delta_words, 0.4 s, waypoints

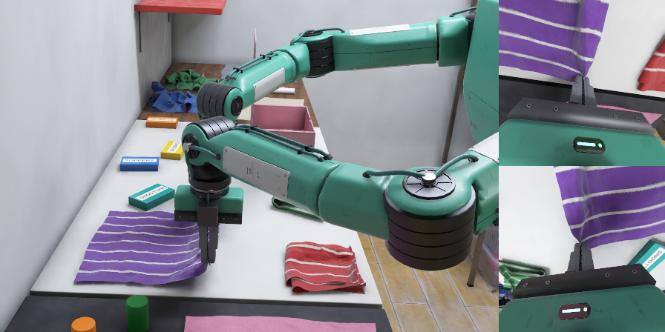R -44 513 1074, 0 100 0, -100 0 2, 2. L -49 513 846, 0 100 0, 100 0 -2, 2. Base. Camera 570, 2 38 93, 100 -4 0

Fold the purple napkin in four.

R right 39 up 22 near 1 tipaway 0 close 2 L right 40 up 21 tipright 1 close 2 B500500500
